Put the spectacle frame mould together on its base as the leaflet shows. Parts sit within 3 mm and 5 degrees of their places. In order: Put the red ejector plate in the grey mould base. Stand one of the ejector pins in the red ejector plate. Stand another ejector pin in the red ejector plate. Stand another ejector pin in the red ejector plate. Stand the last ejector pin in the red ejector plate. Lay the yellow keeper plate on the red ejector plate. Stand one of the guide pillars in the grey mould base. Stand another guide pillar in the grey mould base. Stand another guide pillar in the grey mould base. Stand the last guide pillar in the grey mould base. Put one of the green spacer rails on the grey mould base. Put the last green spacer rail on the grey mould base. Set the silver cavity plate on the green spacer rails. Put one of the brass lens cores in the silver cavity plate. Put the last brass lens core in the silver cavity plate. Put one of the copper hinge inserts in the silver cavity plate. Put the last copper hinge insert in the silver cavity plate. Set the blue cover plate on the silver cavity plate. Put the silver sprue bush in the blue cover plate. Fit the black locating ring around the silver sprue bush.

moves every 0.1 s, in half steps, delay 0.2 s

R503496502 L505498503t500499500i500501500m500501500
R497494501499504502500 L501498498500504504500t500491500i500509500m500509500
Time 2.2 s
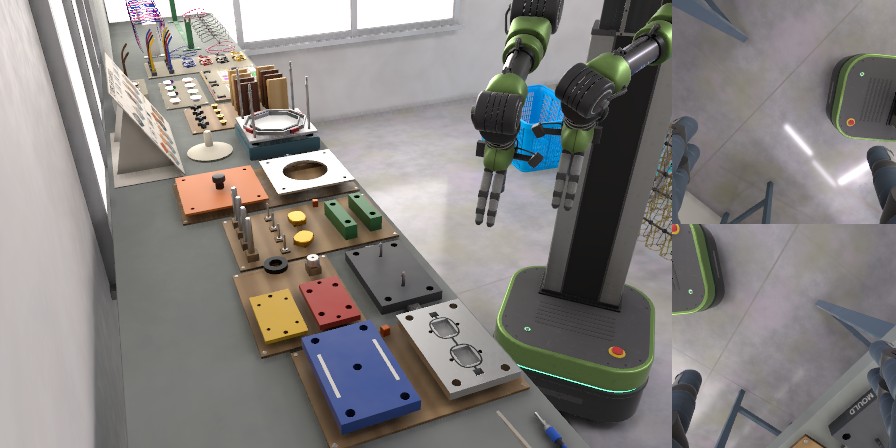C531 R578654524500600500458500409126t500425646i512574647m488574647e605568581 L613643520500600500542500591126t500575645i512426647m488426647e673559552

R489492498499510506500 L493498491497512512500t500488500i500512500m500512500
R476486493495520513500 L495500474496522523500t500489500i500511500m500511500
R465478489493530519500 L501508452492530533500t500489500i500511500m500511500
R456466484489540526500 L528518424492536537500t500489500i500511500m500511500
R455456478487550530500 L563530400491538539500t500496500i500503500m500503500
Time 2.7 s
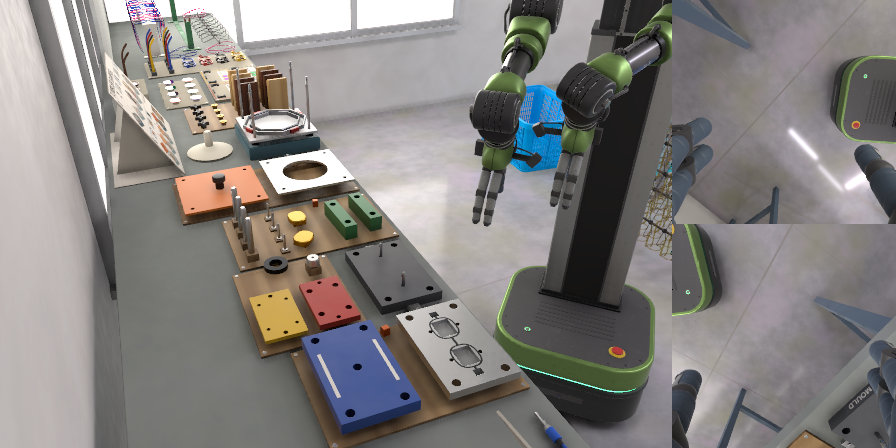C531 R576653523498600499454498411126t500425646i512574647m488574647e605568582 L612643518495600499547503588109t500564646i512438647m488438647e674560552

R460446474485558530500 L598538388491536534500t500487501i500510501m500510501
R468438472483562529500 L624542387492534530500t500499500i500501500m500501500
R479432472482566527500 L641544397490534524500t500490500i500508500m500508500
R492428474483566525500 L651544408490534522500t500502499i500498499m500498499
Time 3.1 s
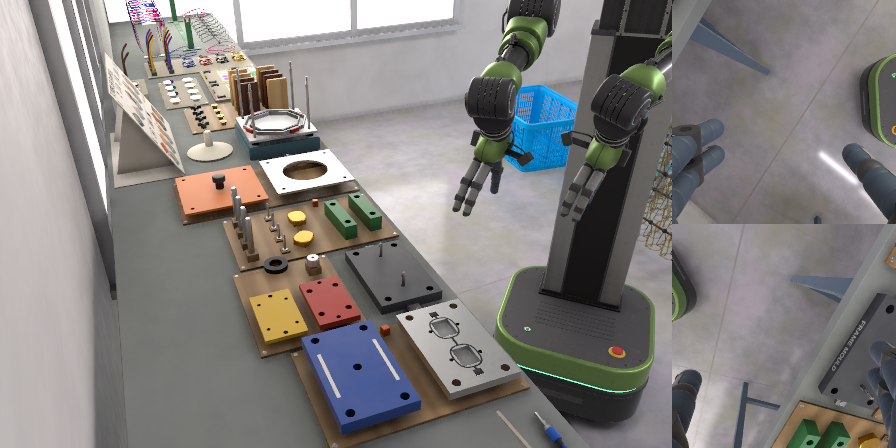C531 R568648520482598496435485426126t500425646i512574647m488574647e605571585 L618647504475597498561517577090t500554646i512447647m488447647e683566548

R502424478482568522500 L652542427488544521500t500494500i500505500m500505500
R506424482482568519500 L645538446487558522500t500505499i500497499m500497499
R506424490479568516500 L615526470485572521500i500498500m500498500
R503426499480570511500 L572510491482580519500
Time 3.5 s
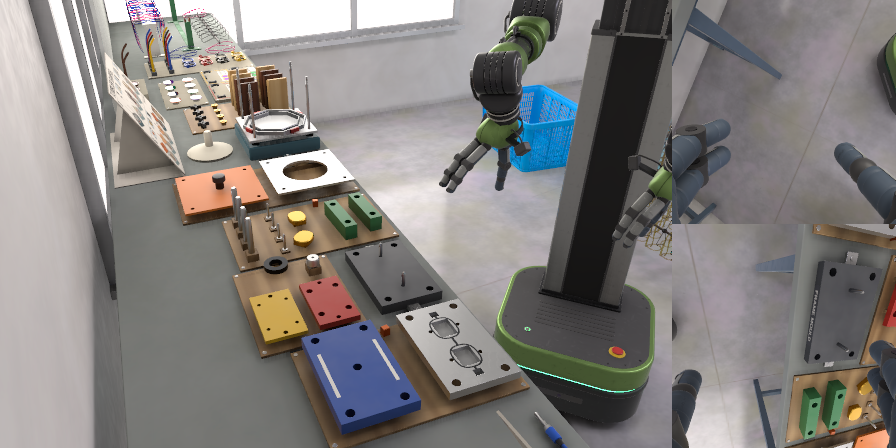C531 R565637515467594496416469455126t500425646i512574647m488574647e607573587 L640655488462592500572530563081t500549646i512451647m488451647e698573545

R497430512481570509500 L523492509481584517500t500502500
R488432521483570506500 L484478523479586516500
R477436531484570504500 L454466531480586514500
R470440540483570502500 L434458538479586513500
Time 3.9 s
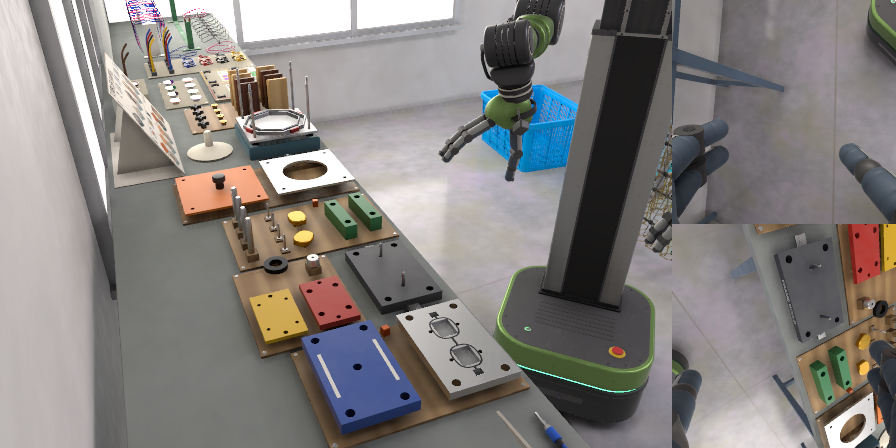C531 R566625514459591500409459493126t500425646i512574647m488574647e609576591 L654658485453588510586543528087t500553645i512449647m488449647e707578548

R464444549483572502500 L420450541479586513500
R460448556482572499500 L413444546478586510500
R456450563483572497500 L409438549478586510500
R453450568484570495500 L408434550475586511500
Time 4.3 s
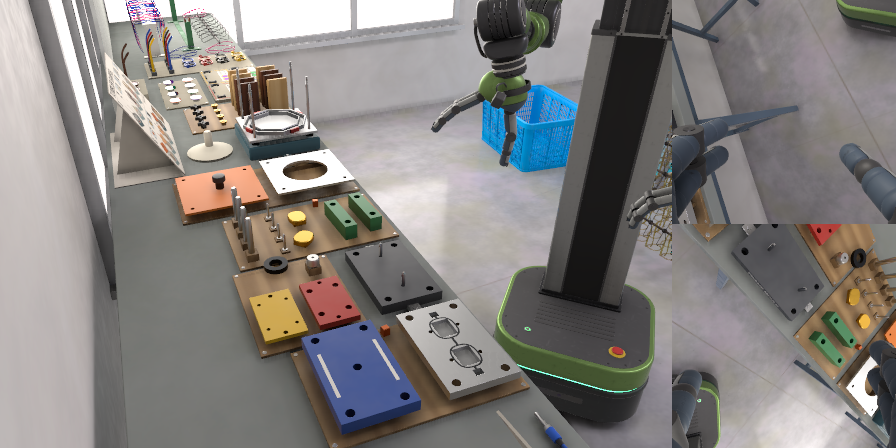C531 R562617518458591507413458526126t500425646i512574647m488574647e609579595 L647653489454586521586549487087t500553645i512449647m488449647e704580552

R453454572484570495500 L410432551475586511500
R455454573483570493500 L412430551473586510500
R458454575483570493500 L419426547472584509500
R462454577482570492500 L426424543470584508500
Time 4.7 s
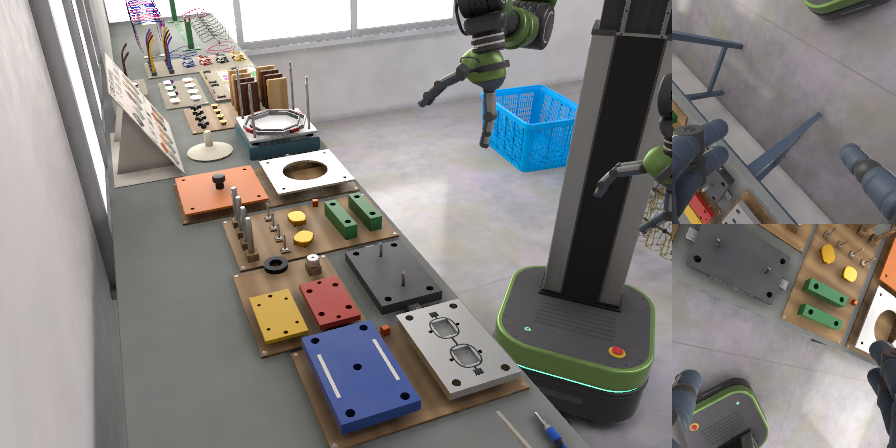C531 R554608529465593514433465565126t500425646i512574647m488574647e606581600 L631642498462587531562549439087t500553645i512449647m488449647e699580556

R469454577480570491500 L440422535467582504500
R474454575479568488500 L453424525464582502500
R485452570478568487500 L470424512462580498500
R492448565476566486500 L488428497457578494500
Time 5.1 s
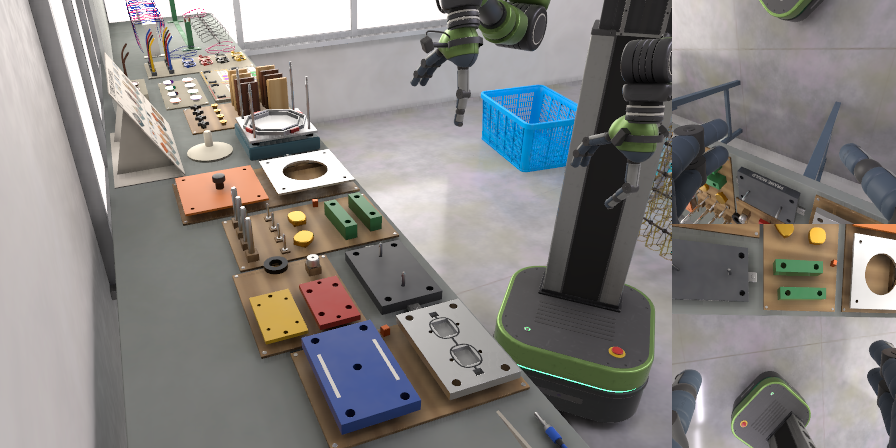C531 R548602539474595516457473586126t500425646i512574647m488574647e604583607 L620632504472590532530540414087t500553645i512449647m488449647e694579560

R503450555476562486500 L506434482458574489500
R511452544476554486500 L519440472455568485500
R515458530480544486500 L526452467461554484500
R517466519484532488500 L527464470467540485500
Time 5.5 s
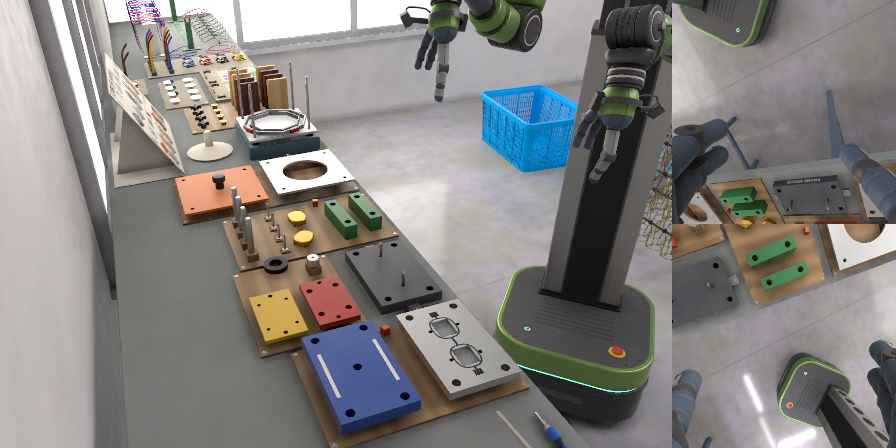C531 R546594551488599510495489599126t500425646i512574647m488574647e603585613 L615619505488597519485517403087t500553645i512449647m488449647e692580563

R513476513489520491500 L522478478478526490500
R510486506493510496500 L514488488
hold
hold
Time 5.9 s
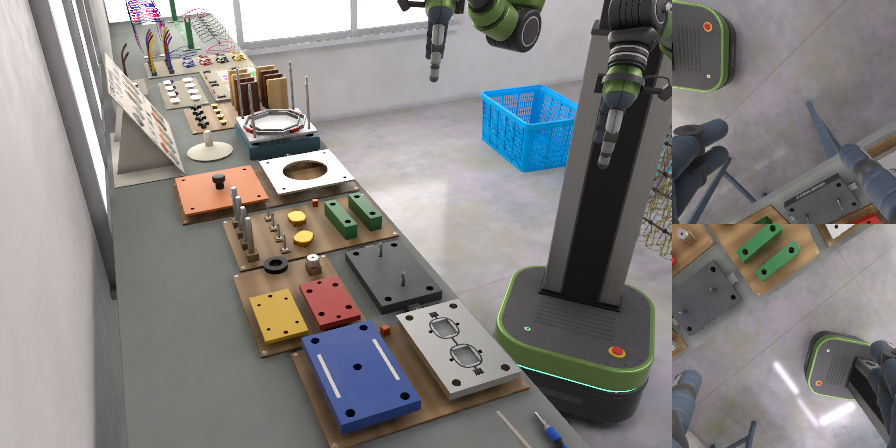C531 R547588555496600502514498599126t500425646i512574647m488574647e603586616 L619613500498600503462502407087t500553645i512449647m488449647e694581565

L503498502
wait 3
R503496502 L505498503
R505496503
hold
L505498503
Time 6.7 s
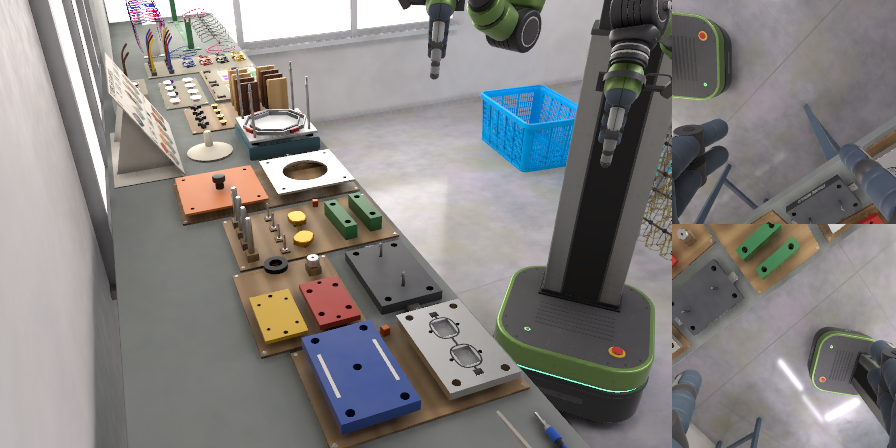C531 R548588555497600500517500599126t500425646i512574647m488574647e604587616 L620612499499600500458500409087t500553645i512449647m488449647e694581565

hold
hold
hold
hold
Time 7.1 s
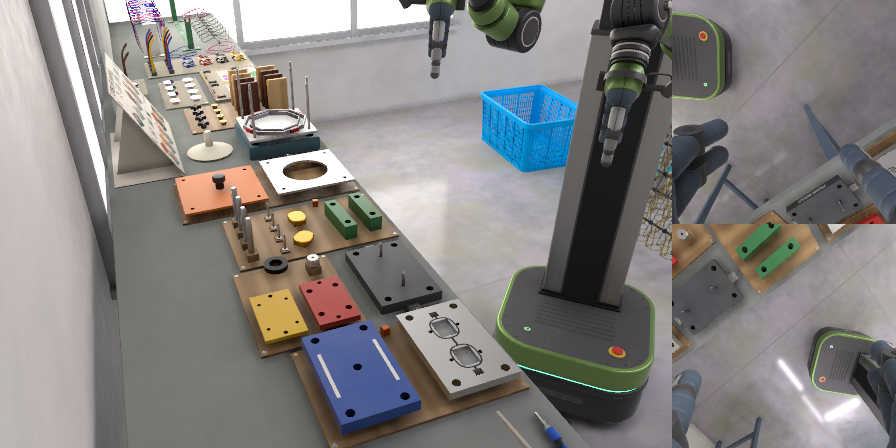C531 R548587555497600500517500599126t500425646i512574647m488574647e604587616 L620612499499600500458500409087t500553645i512449647m488449647e694581565

B503501497
B508503492
B515506486
B521508481
B527510476
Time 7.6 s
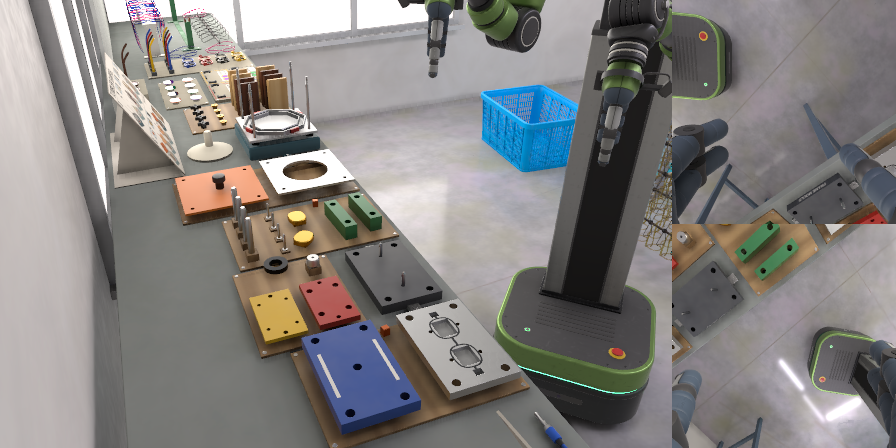C531 R548587556497600500518500598126t500425646i512574647m488574647e603587616 L619612499499600500457500410087t500553645i512449647m488449647e693581564

B532512471
B537513466
B542514462
B546516458
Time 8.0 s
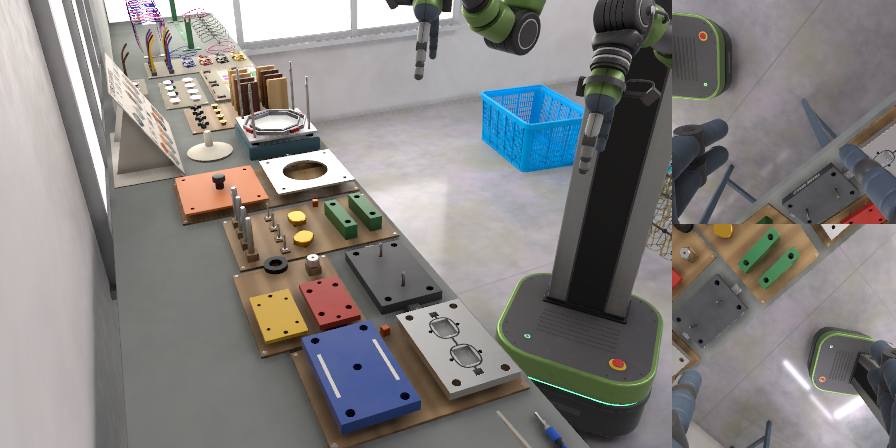C531 R540587554497600501525500597126t500425646i512574647m488574647e601586610 L607612491499600500451500413087t500553645i512449647m488449647e688581553

B549518455
B553518452
B556519449
B558519447
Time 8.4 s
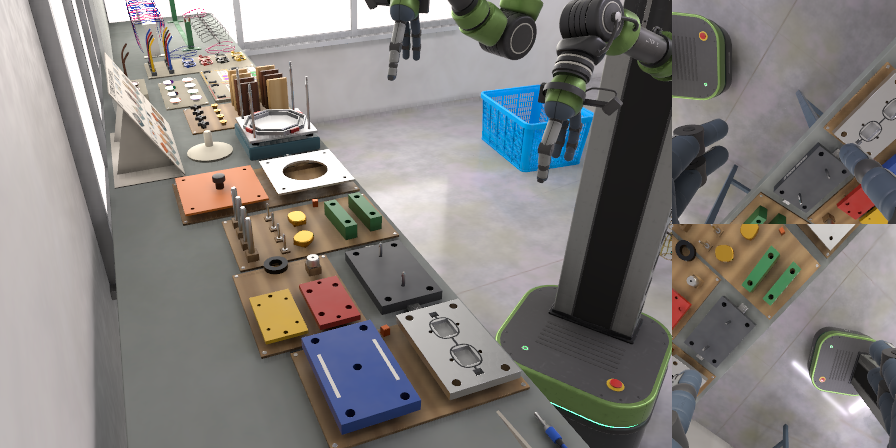C531 R531587553497600501535500594126t500425646i512574647m488574647e596586602 L590612484500600500442500419087t500553645i512449647m488449647e676581535

B559520446
B561520445
B561521445
B560520445
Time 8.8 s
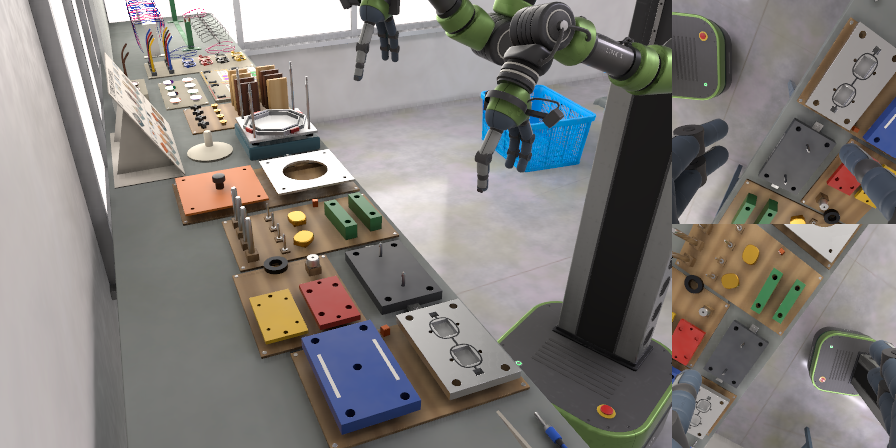C531 R515587553497600501551500586126t500425646i512574647m488574647e589587592 L562612475500600500429500430087t500553645i512449647m488449647e657581514

B559520446
B558519447
B556519449
B553518452
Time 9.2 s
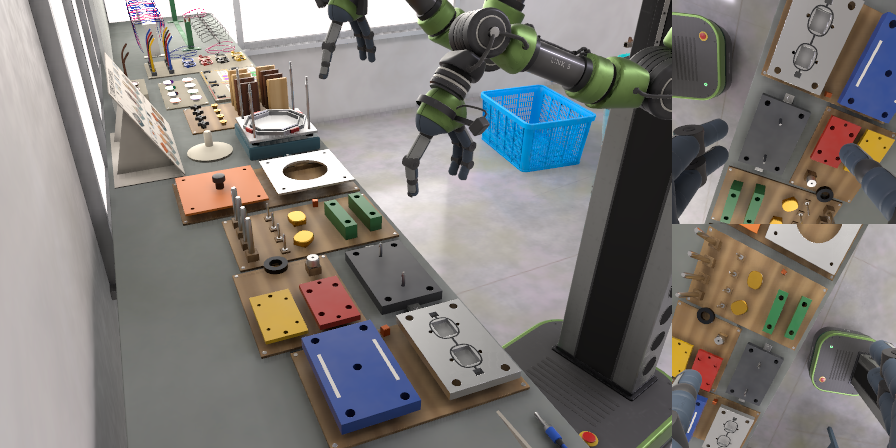C531 R502587556498600502562500578126t500425646i512574647m488574647e580587583 L538612472500600500420500440087t500553645i512449647m488449647e635581495

B549517455
B545516458
B541514462
B537513467
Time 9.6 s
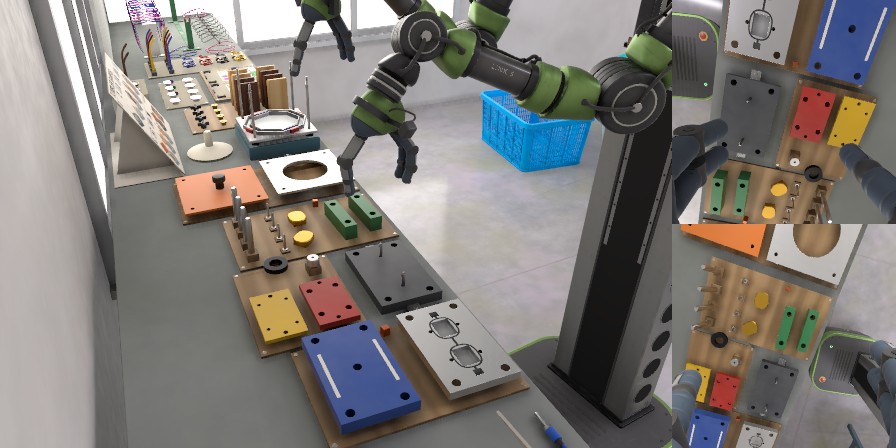C531 R488587560498600502573500568126t500425646i512574647m488574647e570587576 L511613472500600500412500453087t500553645i512449647m488449647e612581481

B531511471
B526510476
B520508481
B515506487
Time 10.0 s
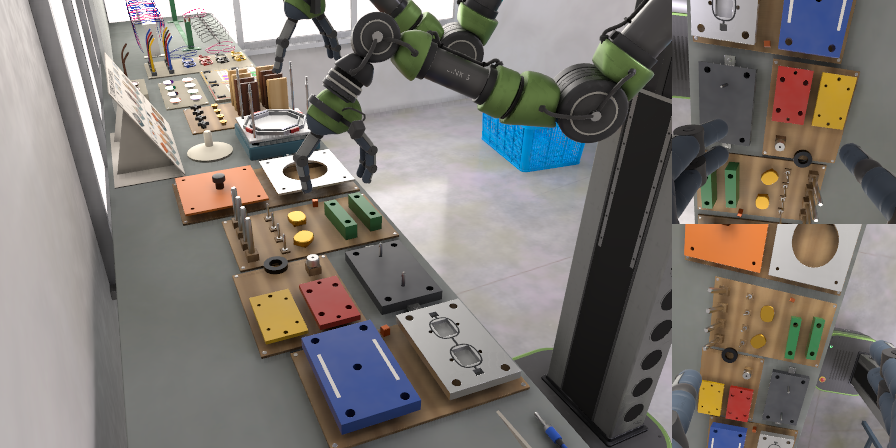C531 R480587565498600502579500561126t500425646i512574647m488574647e563587572 L495613474500600500408500462087t500553645i512449647m488449647e596581473

B508503492
hold
hold
hold
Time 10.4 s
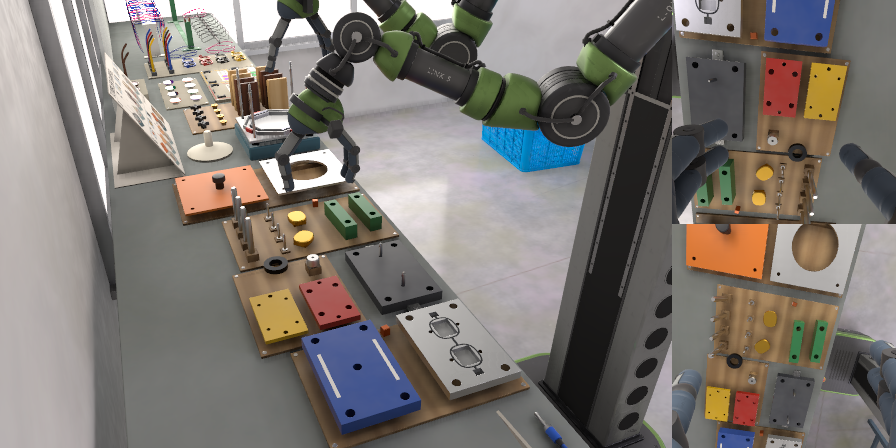C531 R477587566498600502581500558126t500425646i512574647m488574647e560587570 L489613475500600500406500465087t500553645i512449647m488449647e588581470

hold
L499500496
hold
hold
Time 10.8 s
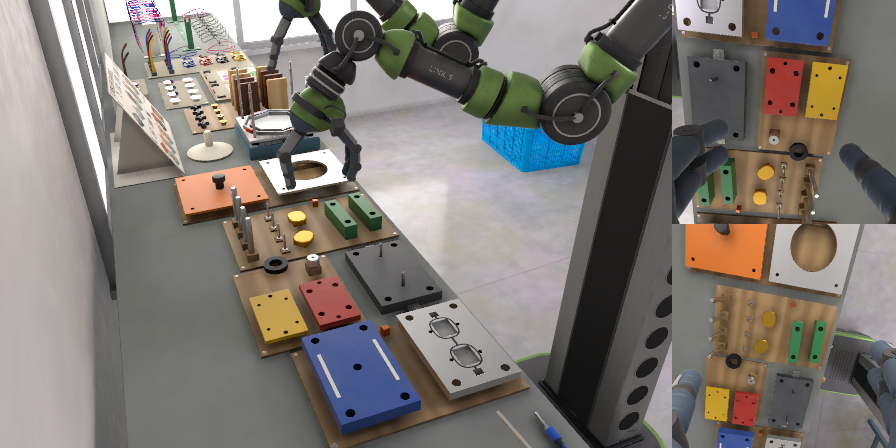C531 R478587567498600502581500558126t500425646i512574647m488574647e560587570 L489612476500600500406500465087t500553645i512449647m488449647e588581470

hold
hold
hold
R504504499 L504504499
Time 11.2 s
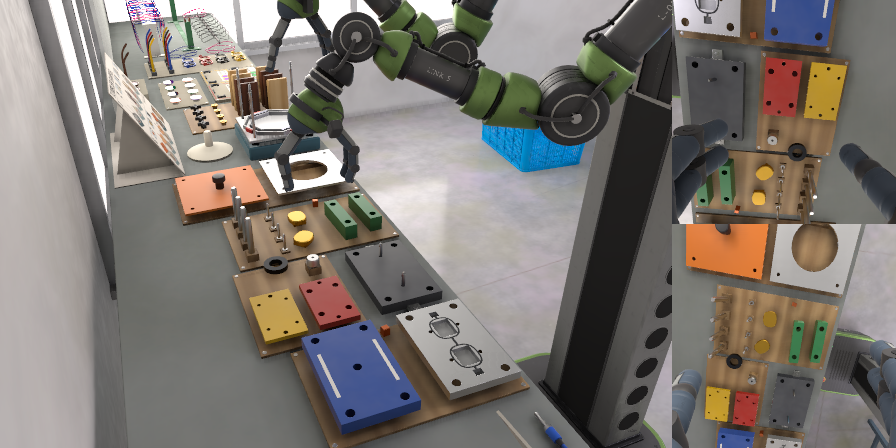C531 R478587566498600502581500558126t500425646i512574647m488574647e560587570 L489612475500600500406500465087t500553645i512449647m488449647e588581470

R501516498e498516499 L501516498e496516499
R501532498e498534499 L501534498e496532499
R501550498e498550499 L501550498e498548499
R504562499e504558499 L502564500e500556500
